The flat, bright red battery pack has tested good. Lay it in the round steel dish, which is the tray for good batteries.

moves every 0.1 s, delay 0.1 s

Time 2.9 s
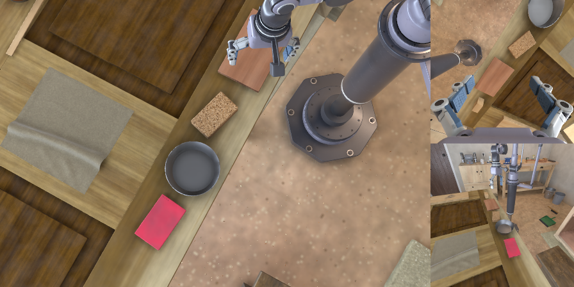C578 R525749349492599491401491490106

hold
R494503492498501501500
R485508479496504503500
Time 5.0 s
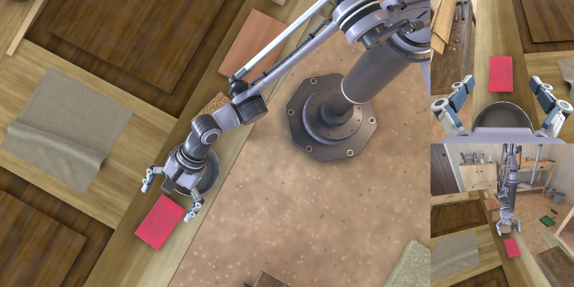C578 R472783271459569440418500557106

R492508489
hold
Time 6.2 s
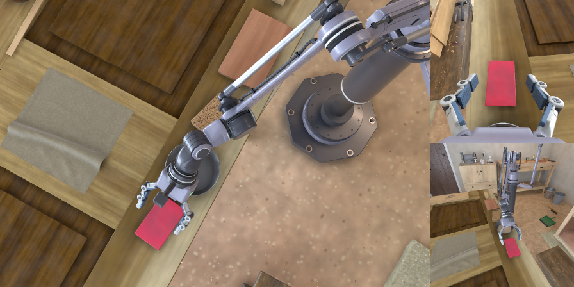C578 R468792265460569440417501556095

R498516497
R499512498
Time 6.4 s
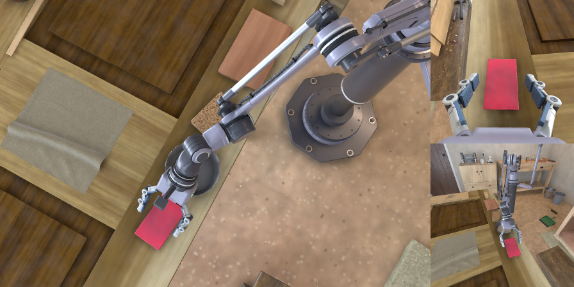C578 R468796264459569440417500556092

R499508499
hold
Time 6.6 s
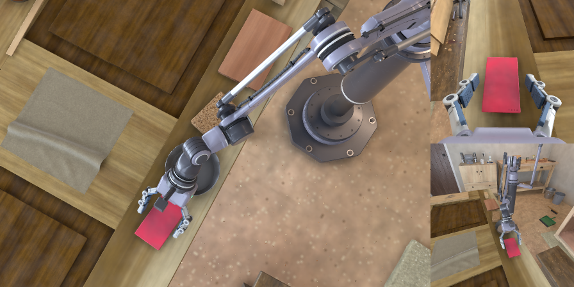C578 R468799264459569440417500556092

R500501500500500500497
R500500500500500500465
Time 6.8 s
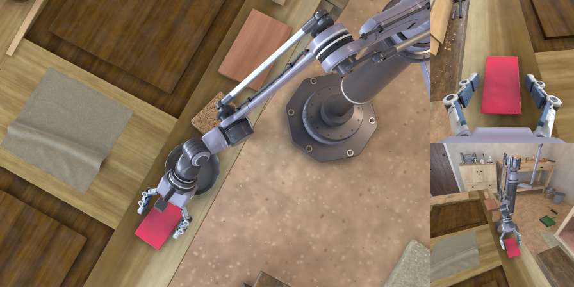C578 R468800264459569440417500556092

hold
hold
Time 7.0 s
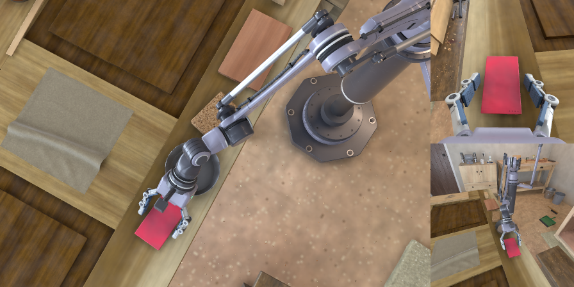C578 R468800264459569440417500556080

hold
hold
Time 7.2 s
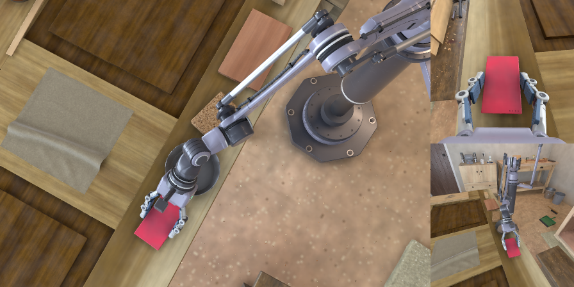C578 R468800264459569440417500556072

hold
R501489501
R502477503501500499500
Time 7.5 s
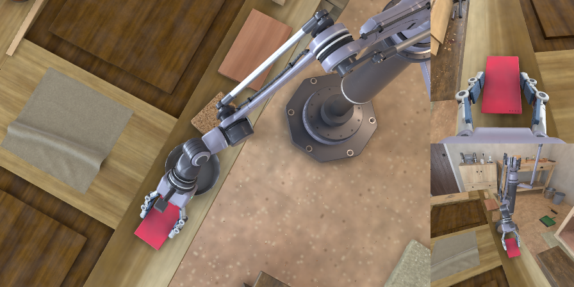C578 R468800264459569440417500556072

R505467509504500497500
R510461517508500494500
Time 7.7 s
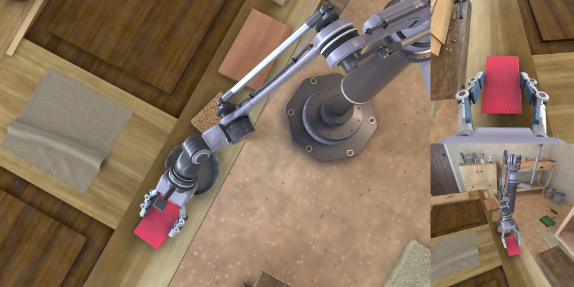C578 R468794265460570441417501556072

R518463528510500492500
R523471537511500492500
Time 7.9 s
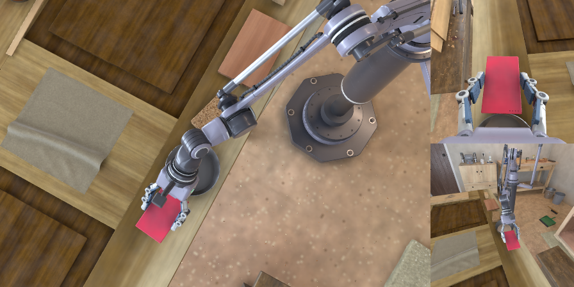C578 R471785269464576446417501556072

R526482542511500492500
R528491544511500491500
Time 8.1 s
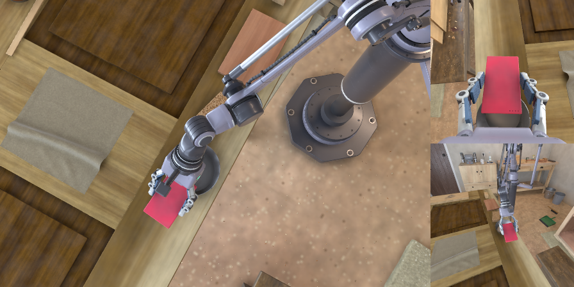C578 R476779278469582452417501556072

R526499542509500492500
R523504536508500494500
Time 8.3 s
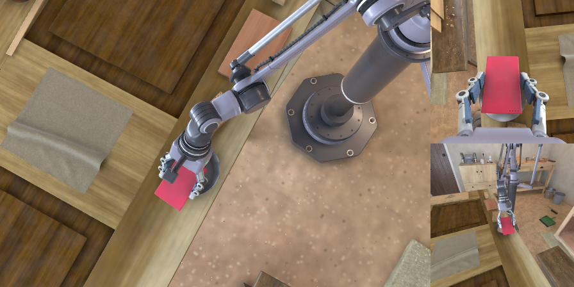C578 R482778288474587459418502557072

R517506527505500496500
R511506518
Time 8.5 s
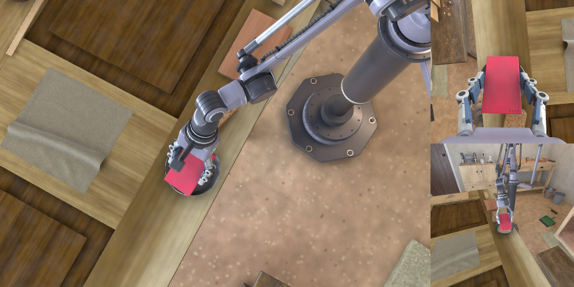C578 R487779295477590464418502557072

R505504508
R502502502
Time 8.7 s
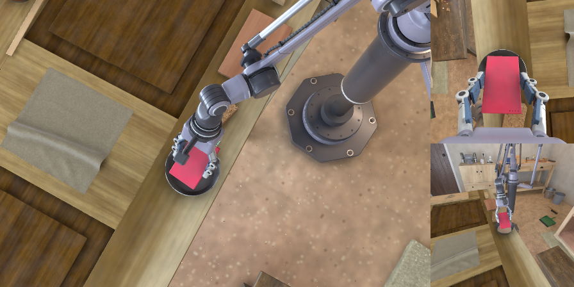C578 R489780298478591464418502557072

hold
hold
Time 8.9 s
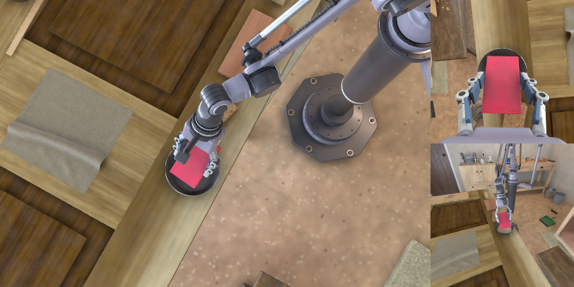C578 R489781298478591464418502557072

hold
R500509500
R500518500501499500500
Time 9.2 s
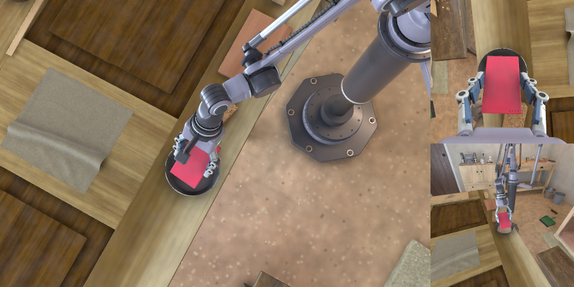C578 R489781298478591464418502557072

R500520500
R500519500
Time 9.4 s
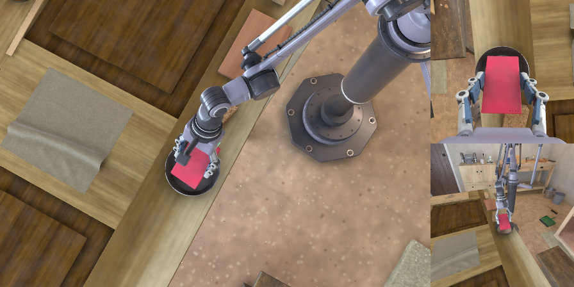C578 R489786298478591465417502556072

R500517501501500499500
R500514501
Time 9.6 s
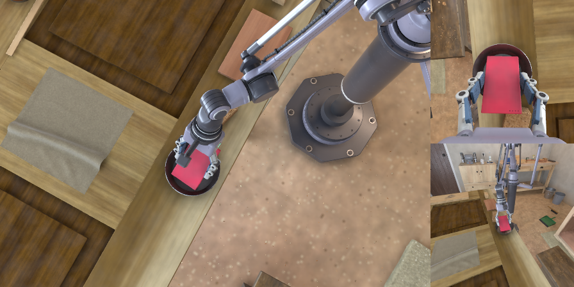C578 R489790298478591465417502556072

R500510500
R500506500500500500511
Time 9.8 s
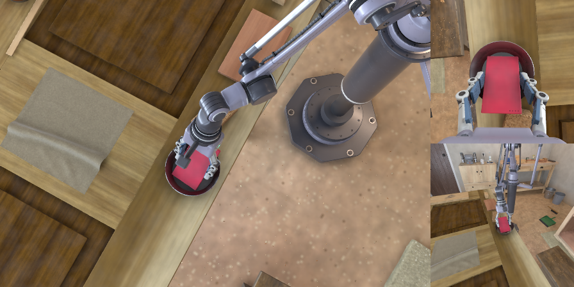C578 R489793298479591465417502556072

R500503500
hold
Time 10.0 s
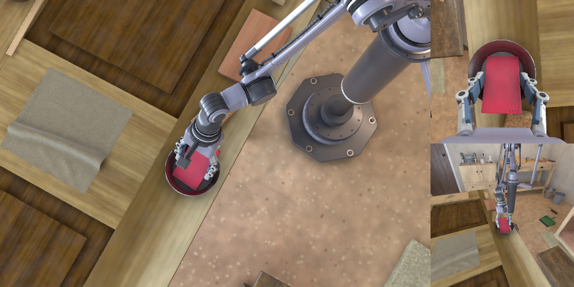C578 R489794298479591465417502556078

hold
hold
